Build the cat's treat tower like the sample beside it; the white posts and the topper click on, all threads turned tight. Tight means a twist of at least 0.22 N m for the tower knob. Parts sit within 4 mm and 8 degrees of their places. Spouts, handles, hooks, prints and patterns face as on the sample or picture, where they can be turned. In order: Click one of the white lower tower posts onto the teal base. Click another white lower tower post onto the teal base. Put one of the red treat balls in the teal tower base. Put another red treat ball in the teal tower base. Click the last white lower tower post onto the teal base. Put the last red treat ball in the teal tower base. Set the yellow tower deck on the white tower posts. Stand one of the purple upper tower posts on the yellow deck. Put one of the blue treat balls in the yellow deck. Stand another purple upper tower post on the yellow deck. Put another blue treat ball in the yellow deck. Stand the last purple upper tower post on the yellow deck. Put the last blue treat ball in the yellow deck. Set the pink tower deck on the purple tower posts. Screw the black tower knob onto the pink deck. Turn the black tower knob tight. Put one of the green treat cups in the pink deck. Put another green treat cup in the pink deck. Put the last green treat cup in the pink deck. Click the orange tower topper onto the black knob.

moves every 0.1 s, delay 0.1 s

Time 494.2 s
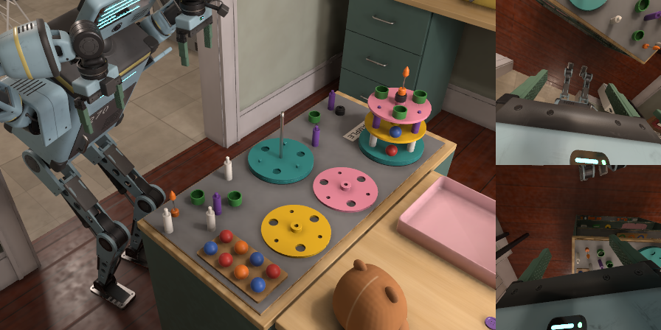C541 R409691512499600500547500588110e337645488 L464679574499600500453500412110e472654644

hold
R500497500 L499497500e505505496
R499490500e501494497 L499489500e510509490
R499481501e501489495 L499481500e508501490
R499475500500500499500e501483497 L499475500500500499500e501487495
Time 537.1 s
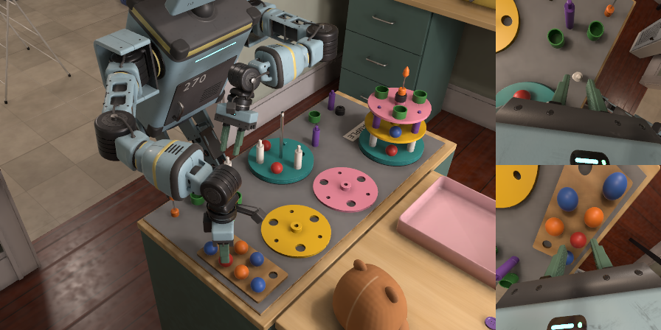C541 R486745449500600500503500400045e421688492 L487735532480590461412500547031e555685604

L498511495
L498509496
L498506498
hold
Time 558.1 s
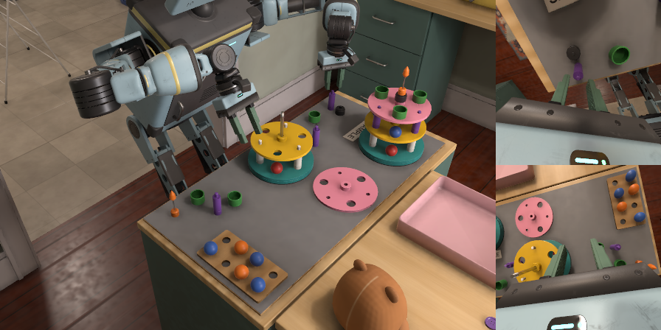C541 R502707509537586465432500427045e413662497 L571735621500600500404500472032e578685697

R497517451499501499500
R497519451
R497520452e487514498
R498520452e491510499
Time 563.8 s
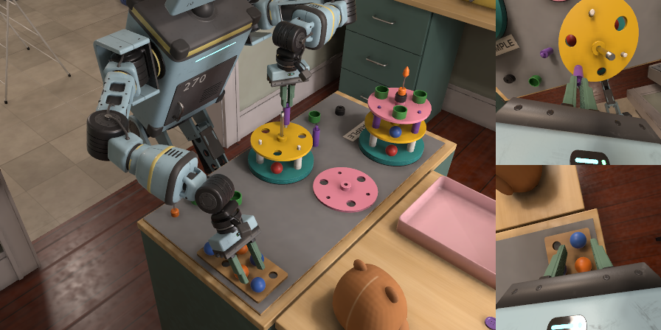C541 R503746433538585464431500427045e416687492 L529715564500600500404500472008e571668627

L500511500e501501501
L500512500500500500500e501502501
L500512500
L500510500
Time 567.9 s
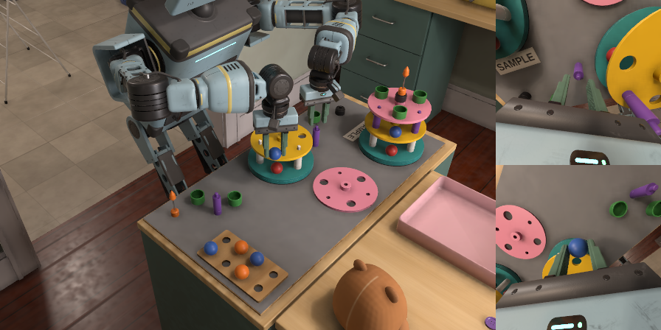C541 R518725520500600493401499487035e444667501 L553735570500600501404500471032e579680642

R504519528505506500500
R502521511503503500500
R500514501
R500505500
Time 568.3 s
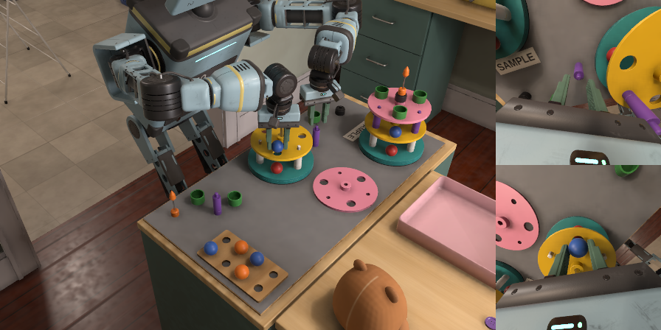C541 R520732533499600500400499497035e449669503 L553735570500600501404500471032e579680642

hold
hold
L500505500
L500509500
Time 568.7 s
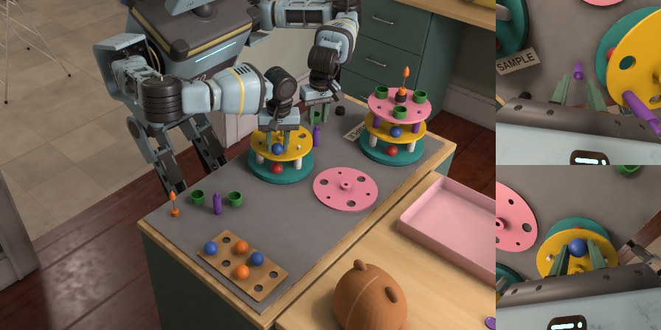C541 R520733533499600500400499497035e450670503 L553735570500600501404500471032e579680642

L500511500
L500510500
L500508500
L500506500
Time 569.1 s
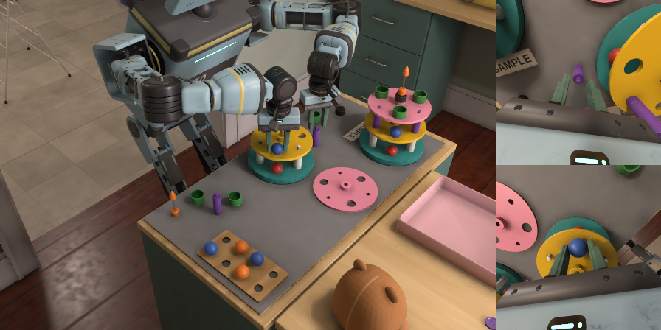C541 R520733533499600500400499497035e450670503 L553740570500600501404500471032e580683641

hold
hold
R500501500500500500510 L500500500500500500468
hold
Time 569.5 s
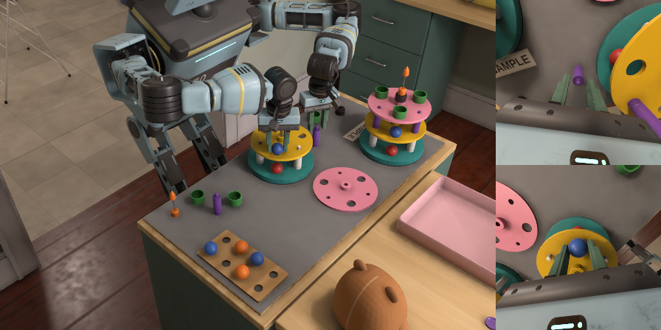C541 R520733533499600500400499497036e450670503 L553741570500600501404500471032e580683641

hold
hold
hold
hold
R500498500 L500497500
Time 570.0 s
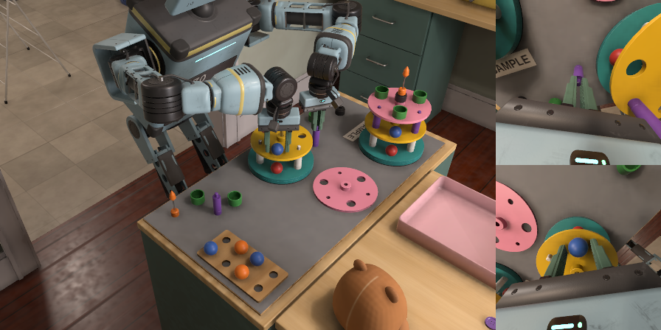C541 R520733533499600500400499497045e450670503 L553741570500600501404500471008e580683641

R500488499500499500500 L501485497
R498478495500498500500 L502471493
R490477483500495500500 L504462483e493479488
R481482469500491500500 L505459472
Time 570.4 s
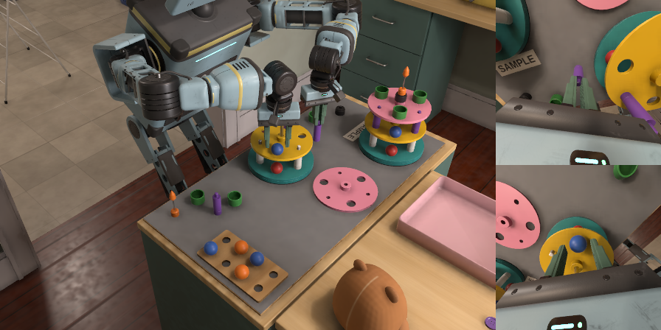C541 R519727532499600500400499494045e449668503 L554732568500600501404500471009e579681640

R475489459500488500500 L504461463
R474495455500488500500 L499465459
R474500455500488500500 L490469459
R474502456500488500500 L479473461
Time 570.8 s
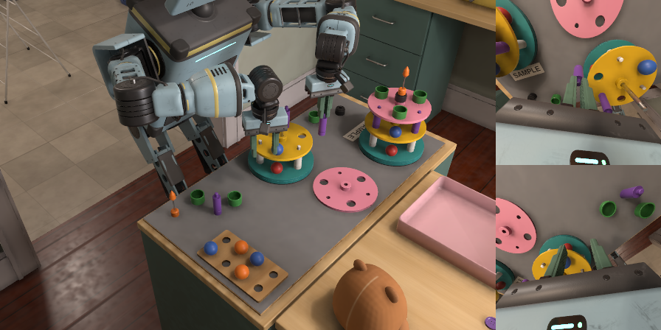C541 R509723514499600500402499478045e435668498 L554716552499600501404500471008e572672628

R473504456500488500500e469506493 L467482466e471488465
R473506456500488500500 L461491472e473492471
R474507456500488500500 L468504482e482498481
R474509456499488500500 L479512491
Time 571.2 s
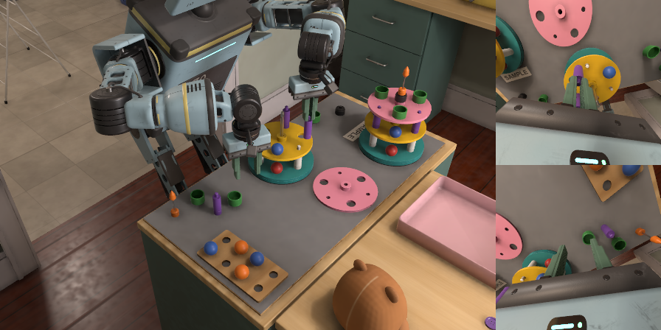C541 R497725495500600501408500461045e422671494 L540710538500600501404500472008e560668612

R475512457499487500500 L491510497
R475513458500487500500 L497504499
R474515458500488500500
R475518459499488500500 L500500500
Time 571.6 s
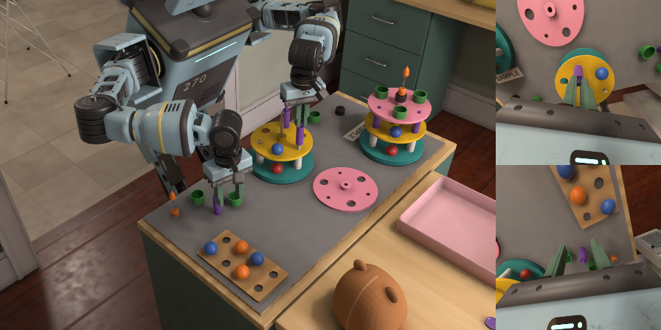C541 R486730476500600501417500444045e412676493 L537713537500600501404500471008e558669610

R477524462499488500500
R480527466500489500500
R486527477500491501500
R493523487499493500500e500506499
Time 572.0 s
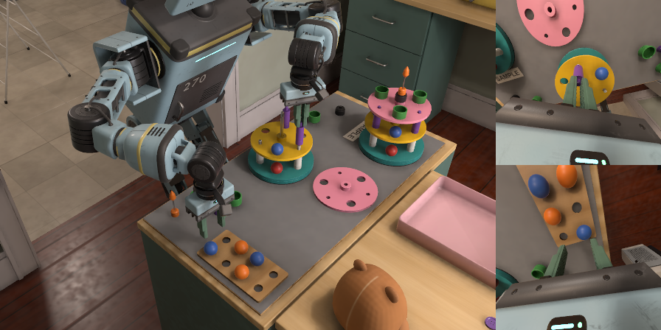C541 R477740461500600501427501431045e407682492 L537713537500600501404500471008e558669610

R498513495499496500500
R499504499
hold
hold
L500503500
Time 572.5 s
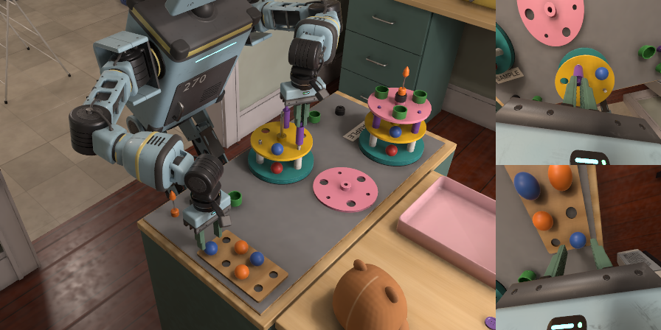C541 R476745459499600500431500428045e407684492 L537713537500600501404500471008e558669610

L500506500
L500509500
L500510500
L500510500
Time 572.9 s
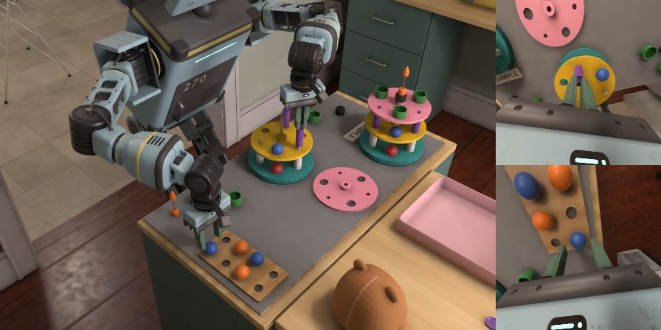C541 R476745459499600500431500428045e407684492 L537715537500600501404500471008e558670609

L500510500
L500512500
L500513500
L500510500
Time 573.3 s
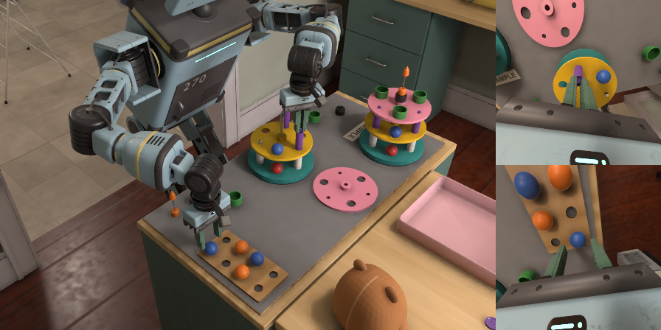C541 R476745459499600500431500428045e407684492 L536718537500600500404500472008e559672609

hold
hold
R501507500
R501513500
R501516500
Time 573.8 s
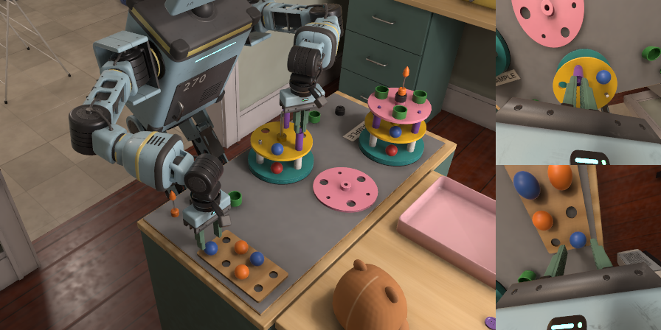C541 R476746459500600500431500428045e407684492 L536718537500600500404500471008e559672610

R501515499
R501512499 L500505500
R500508499 L500501500
L500500500500500500500
